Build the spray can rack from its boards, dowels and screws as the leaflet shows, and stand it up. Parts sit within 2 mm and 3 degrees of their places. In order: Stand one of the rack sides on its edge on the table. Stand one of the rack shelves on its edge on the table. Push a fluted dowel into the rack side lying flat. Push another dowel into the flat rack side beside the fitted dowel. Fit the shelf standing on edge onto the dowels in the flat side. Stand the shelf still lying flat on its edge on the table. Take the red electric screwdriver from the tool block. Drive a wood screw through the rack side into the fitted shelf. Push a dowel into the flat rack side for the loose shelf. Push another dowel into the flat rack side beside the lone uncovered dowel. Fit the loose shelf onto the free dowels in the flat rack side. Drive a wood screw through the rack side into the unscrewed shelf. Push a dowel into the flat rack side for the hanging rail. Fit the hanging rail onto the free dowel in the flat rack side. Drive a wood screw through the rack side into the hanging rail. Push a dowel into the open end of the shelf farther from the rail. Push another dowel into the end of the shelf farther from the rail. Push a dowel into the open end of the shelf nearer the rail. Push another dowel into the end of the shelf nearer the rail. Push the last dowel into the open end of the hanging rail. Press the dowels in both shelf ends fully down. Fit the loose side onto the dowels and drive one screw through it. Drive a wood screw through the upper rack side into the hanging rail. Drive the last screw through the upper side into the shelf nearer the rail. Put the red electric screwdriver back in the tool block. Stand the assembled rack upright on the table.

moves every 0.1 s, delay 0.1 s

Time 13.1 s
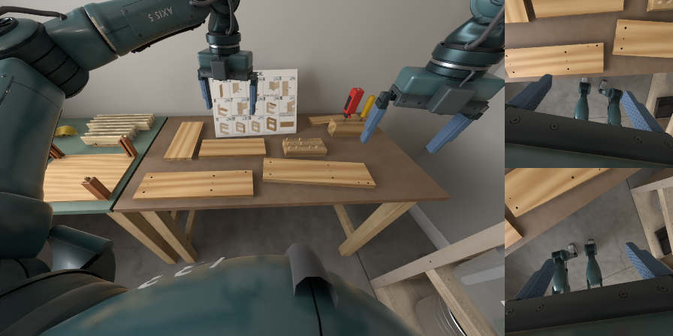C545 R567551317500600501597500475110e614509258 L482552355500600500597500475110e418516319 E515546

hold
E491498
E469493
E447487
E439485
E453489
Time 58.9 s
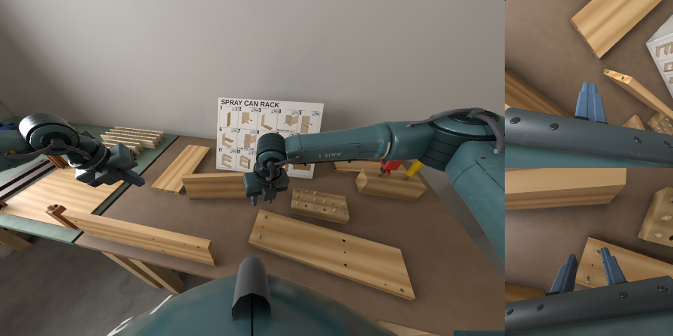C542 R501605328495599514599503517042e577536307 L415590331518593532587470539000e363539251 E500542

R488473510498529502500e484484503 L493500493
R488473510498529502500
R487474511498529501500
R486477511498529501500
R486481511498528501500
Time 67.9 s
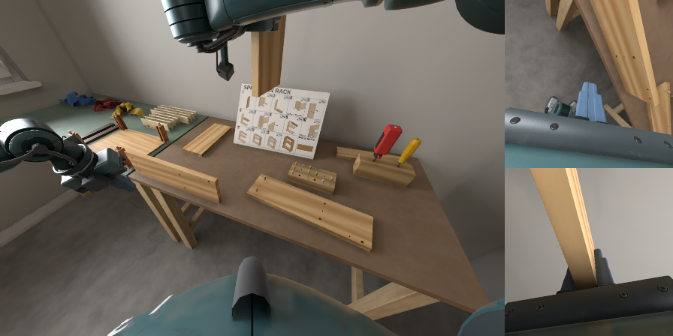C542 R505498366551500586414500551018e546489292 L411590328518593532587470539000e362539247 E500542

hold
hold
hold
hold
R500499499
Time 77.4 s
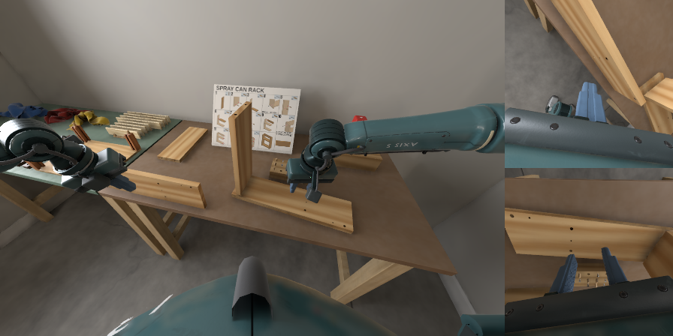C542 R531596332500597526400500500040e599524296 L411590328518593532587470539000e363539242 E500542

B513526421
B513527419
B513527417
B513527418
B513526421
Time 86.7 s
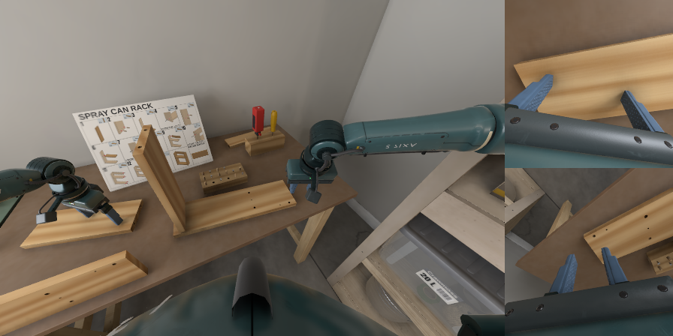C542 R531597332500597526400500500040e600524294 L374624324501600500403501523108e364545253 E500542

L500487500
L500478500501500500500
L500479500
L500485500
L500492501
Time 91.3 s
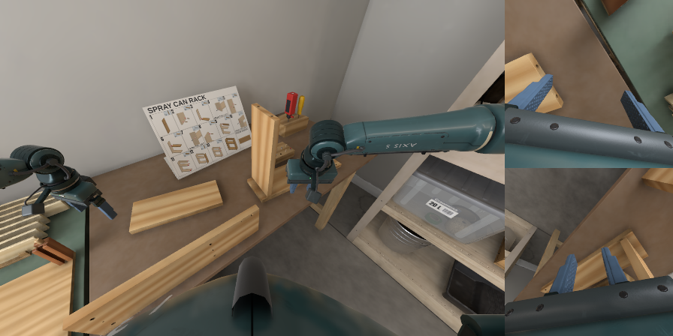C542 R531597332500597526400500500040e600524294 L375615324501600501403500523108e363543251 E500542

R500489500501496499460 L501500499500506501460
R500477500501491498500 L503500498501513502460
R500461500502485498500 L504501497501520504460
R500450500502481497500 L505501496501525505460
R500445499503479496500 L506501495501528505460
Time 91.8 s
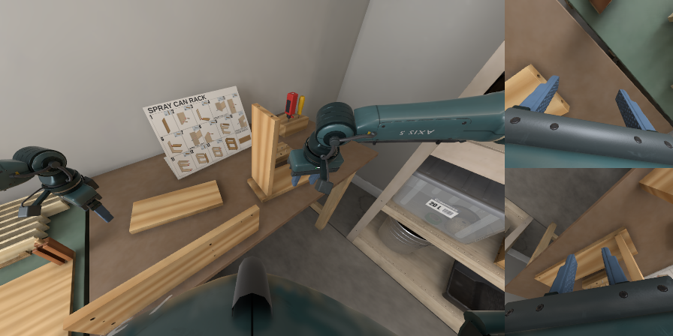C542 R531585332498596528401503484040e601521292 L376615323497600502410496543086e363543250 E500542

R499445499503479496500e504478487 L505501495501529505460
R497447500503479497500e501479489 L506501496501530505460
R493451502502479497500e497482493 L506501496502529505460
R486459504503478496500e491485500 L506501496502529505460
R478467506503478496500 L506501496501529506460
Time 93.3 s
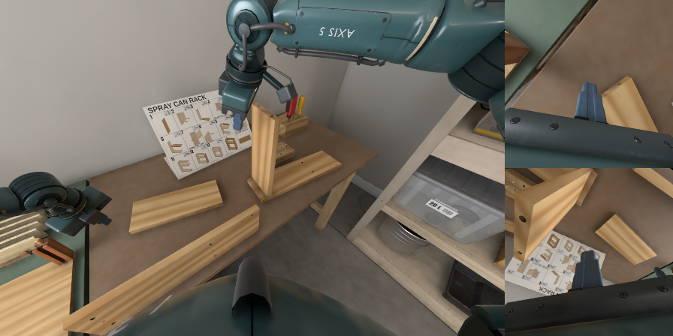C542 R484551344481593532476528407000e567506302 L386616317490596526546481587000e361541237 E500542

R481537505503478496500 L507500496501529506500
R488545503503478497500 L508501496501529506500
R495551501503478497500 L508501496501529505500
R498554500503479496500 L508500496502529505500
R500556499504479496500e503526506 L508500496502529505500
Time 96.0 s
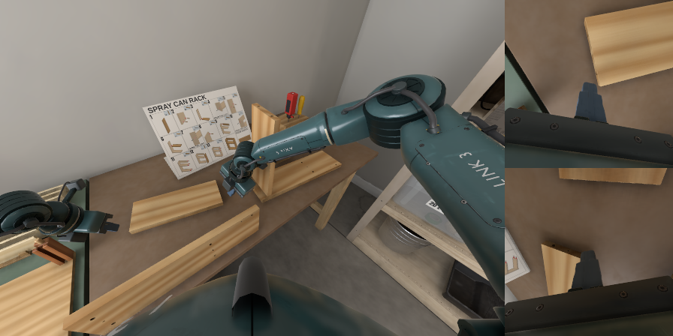C542 R475617345471593521567536435000e551525310 L394617312507593535600495493000e361539229 E500542

hold
L500500500
hold
hold
R497502500500500501500 L500502500
R492505499 L499506501
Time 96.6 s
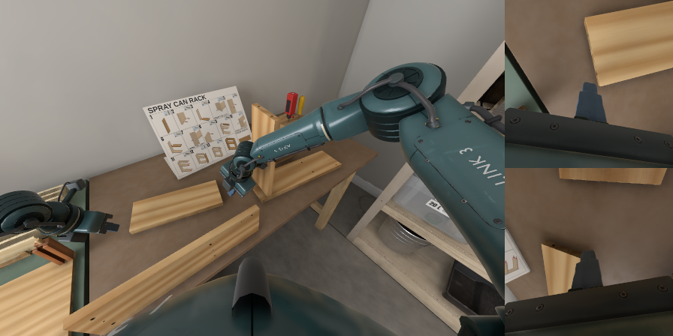C542 R475617345471593521567536435000e549523309 L394617312507593535600495493000e361539229 E500542

R491511498e494512502 L500512501
R493518498e497520503 L502519501
R495521498e501524503 L505521502
R494518498e499521502 L506518502
R493511498 L507511503501500500500
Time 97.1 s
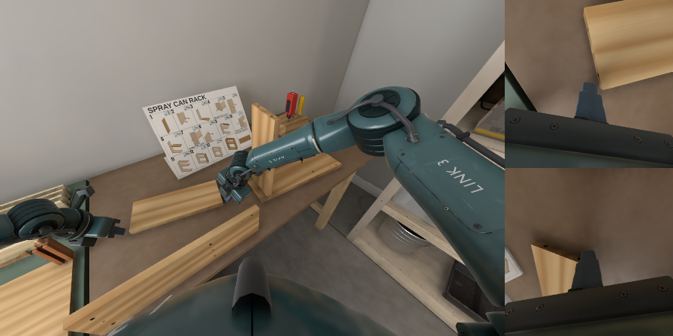C542 R472624344470593521567536435000e547531310 L396625313507593535600495493000e361540232 E500542

R491505496 L508505503
R493500497 L507501503
L505500502
R496496499 L504496503
R495489500 L503489504
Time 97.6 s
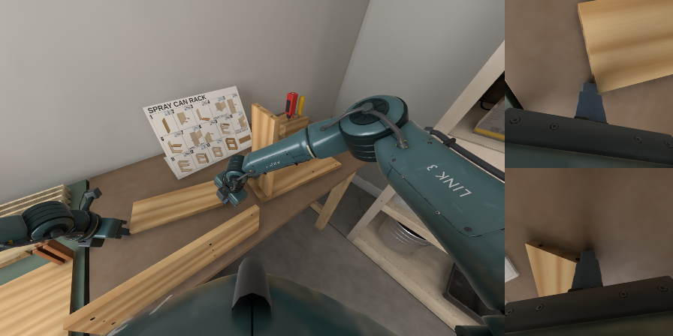C542 R470626343471593521567536435000e545534310 L397627314506593536600496494000e361541235 E500542

R494481502 L502481506
R494477503 L502477507
R494476504 L502476507
R493475504 L502475507
R493475503 L502476507
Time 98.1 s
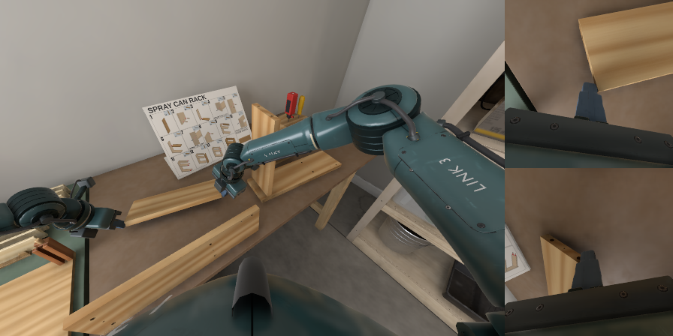C542 R469617345471593521567535435000e546530310 L397618316506593535600496494000e361540233 E500542

R493476504 L501476508
R493478506 L501478510
R493480507 L500480511
R492483509 L499483513
R491485511 L498486515
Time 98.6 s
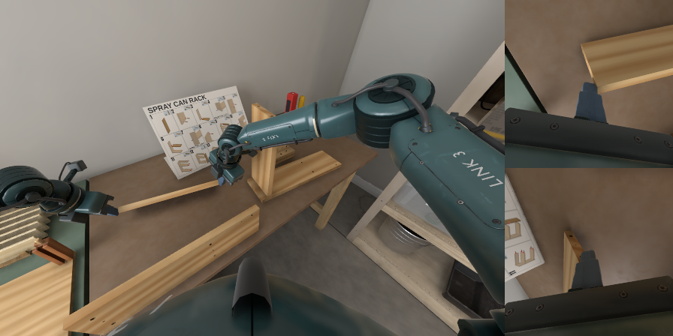C542 R467607349471593521567535435000e547526310 L395607320506593536600496494000e361539233 E500542

R489489515 L497490518
R488492519 L495492522
R487496521 L494496525
R486498522 L493500525
R489501516 L495503519
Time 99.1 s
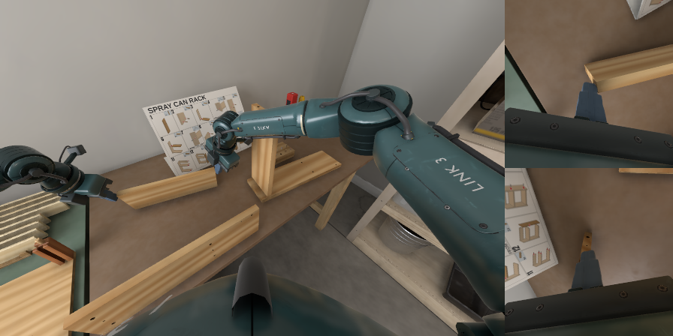C542 R463602361471593522567536435000e539531310 L390602331506593536600496494000e361541241 E500542

L499504510
R495503500
hold
hold
R496503499 L502503502
R495503501 L501503504
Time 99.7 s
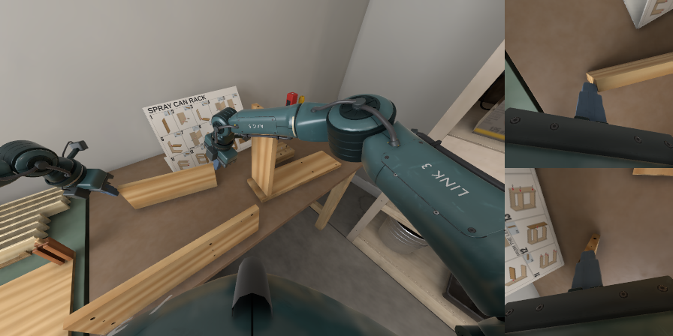C542 R462602363471593522567536435000e537533309 L389602334506593537600496494000e362541243 E500542

R494502503 L500503506
R493502503 L500503507
R494502502 L501503505
hold
hold
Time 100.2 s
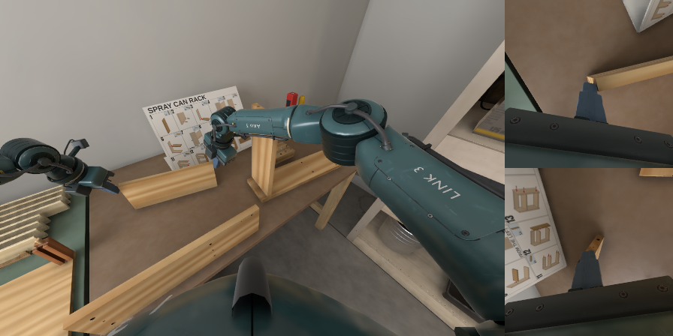C542 R461602366471593522567536435000e535534309 L389603336507593536600495494000e362541245 E500542

R497502498 L501502500
R504501501 L494501497
R512497504 L487497495499500500540
R514481503 L488480497500500500540
R512465496 L499461503500500500540
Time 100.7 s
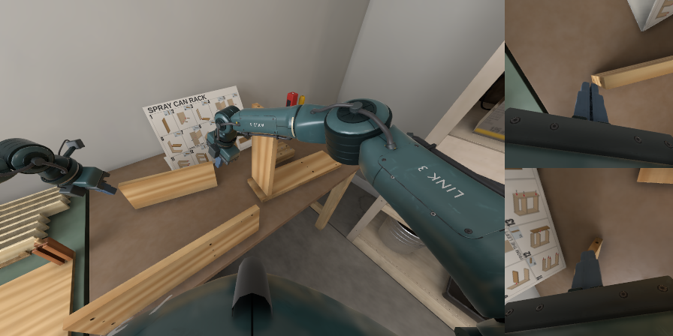C542 R464601366470593521567536435000e537534309 L385602335507593535600495494006e362541243 E500542

R517470481e529468500 L513457514500500500540
R525485467e541467498 L525464526500500500540e506496532
R531497459e545470495 L532470533500498500540e510494542
R532499456499500501500e544473492 L534470535499496500538
R531500456499501504500 L534471535499493500500
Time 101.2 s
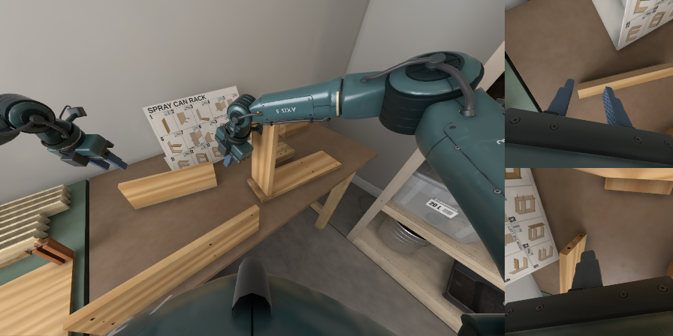C542 R475591352470593521567537435000e554520308 L395582345506593536600495495051e364539253 E500542

R529500458499501507500 L533471534498490500500
R526501461499502512500 L533471535498486500500
R523500464499503516500 L533471535498483501500
R521499467499505521500 L533472534497482501500
R518497469499505524500 L534472534497482501500
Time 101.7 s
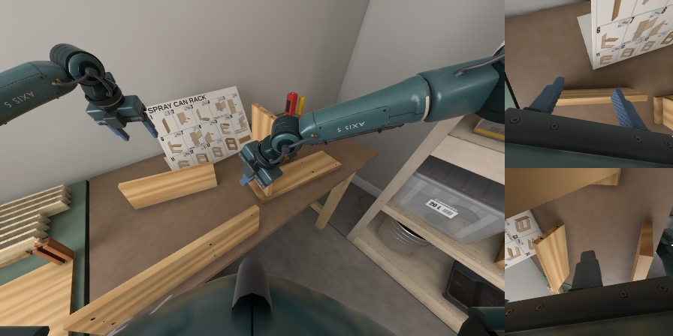C542 R489591332453585522556548433000e578512302 L413568363498595532598496518075e376533279 E500542

R517497469498505527500 L533471534497482501500
R516497469498505528500 L532472533498482501500
R516497471498506529500 L530474530498483501500
R516497474498506527500 L526478526498486500500
R515500479499505524500 L519483520499489500500
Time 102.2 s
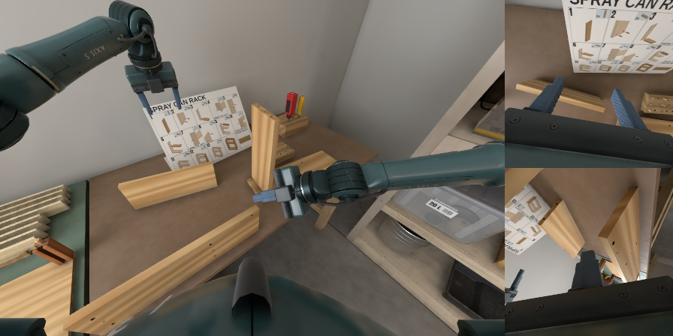C542 R498589317420554526520565427000e608531288 L429553380488596524588499548075e402523300 E500542

R513502485500504520500 L512489514500493500500
R511504488499504518500 L508492510500495501500
R510505489499503517500 L506494507500496500500
R510507491499503516500 L504496505500497500500
R510509492499503516500 L502497504500498500500
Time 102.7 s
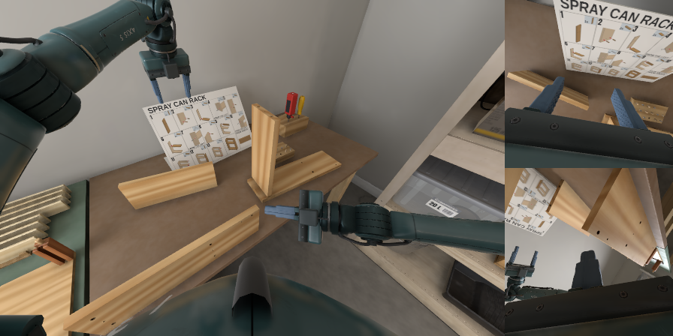C542 R504590309408524532492566425000e622555266 L435548386485597521582500558075e421518306 E500542

R510511493499504518500 L502498502
R513516495499505523500e498527478
R515521498499506527500
R516525501499506528500 L500500501
R516527501498506528500
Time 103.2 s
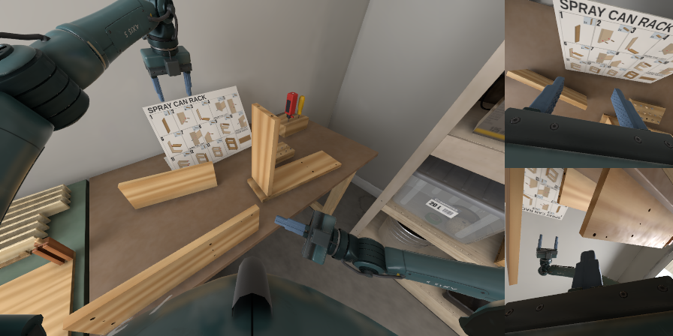C542 R511597308409488539461555426000e622569254 L436547387485597521581500559075e424517306 E500542

R517527502498506528500
R518527502499506529500
R518526502499506528500
R517526501499506527500
R516523502499505524500
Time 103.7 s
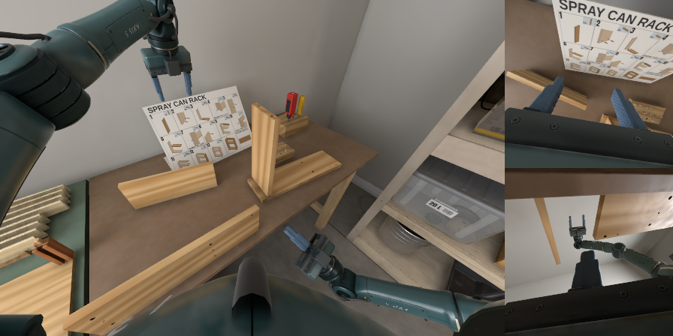C542 R521611309430448549433525430000e610589253 L436547387485597521581500559075e425517306 E500542

R514520502499505521500
R512516502499504517500
R508512501499503512500
R506507501500502508500
R503504501
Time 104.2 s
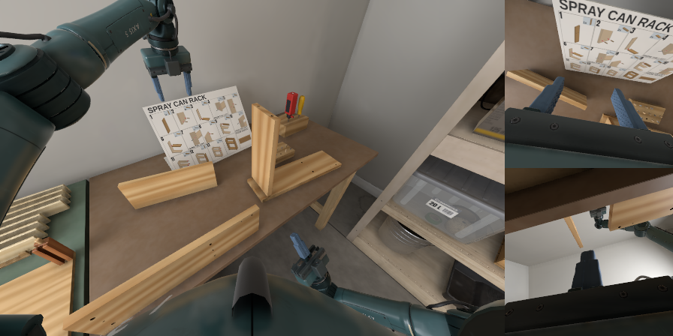C542 R527621309453430554424501435000e594603251 L436547387485597521581500559075e425517306 E500542

R501502501500500502500
hold
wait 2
B501499500
B503496500
B505493500
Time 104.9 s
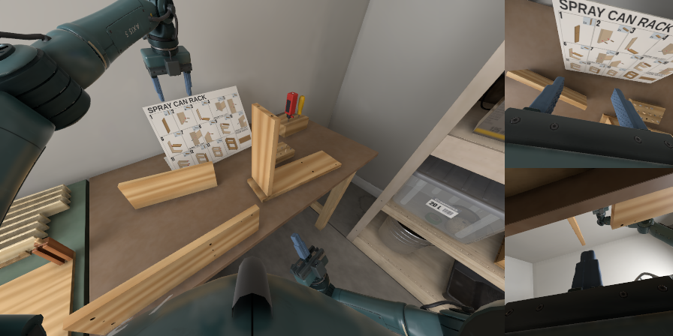C542 R527621310454429554424500435000e593603252 L436547387485597521581500559075e425517306 E500542

B507489500
B509486500
B512484500
B514481500
B515478500
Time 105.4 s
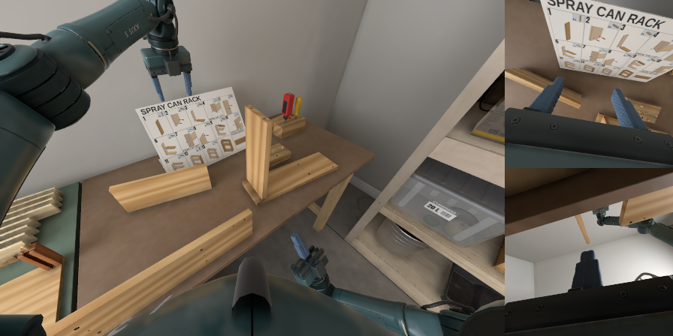C542 R527621310454429554424500435000e593603252 L436547387485597521581500559075e425517306 E500542

B517476500
B519474500
B521471500
B522468500
B523466500
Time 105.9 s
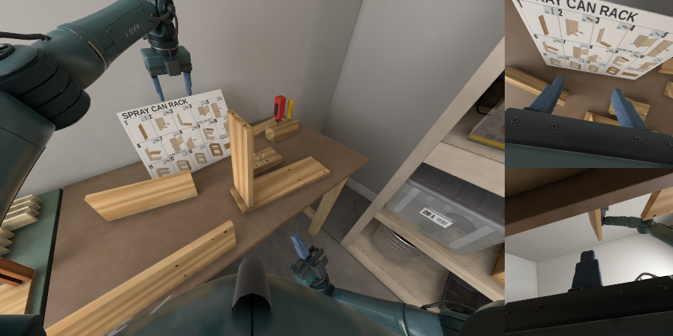C542 R527621310454429554424500435000e593603252 L436547387485597521581500559075e425517306 E500542

B525465500
B526464500
B527462500
B528461499
B528460499
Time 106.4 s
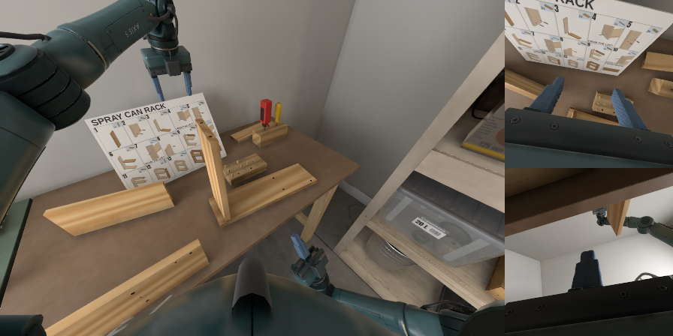C542 R527621310454429554424500435000e593603252 L436547387485597521581500559075e425517306 E500542

B529459500
B529458500
B529458500
B529459500
B530459500
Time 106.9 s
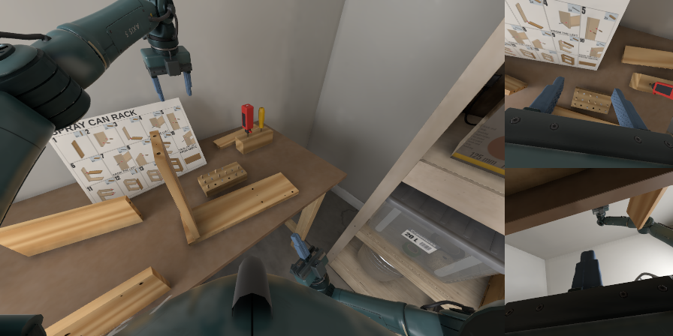C542 R527621310454429554424500435000e593603252 L436547387485597521581500559075e425517306 E500542

B529459500
B528460500
B527461500
B527462500
B526464500
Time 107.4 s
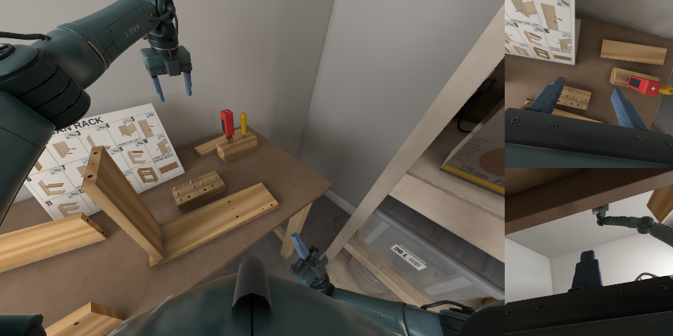C542 R527621310454429554424500435000e593603252 L436547387485597521581500559075e425517306 E500542

B525465500
B523467500
B522469500
B520471500
B519473500
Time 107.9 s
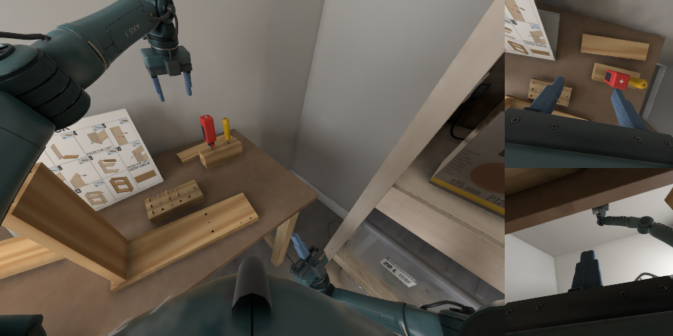C542 R527621310454429554424500435000e593603252 L436547387485597521581500559075e425517306 E500542

B517476500
B515479500
B513481500
B511484500
B509487499
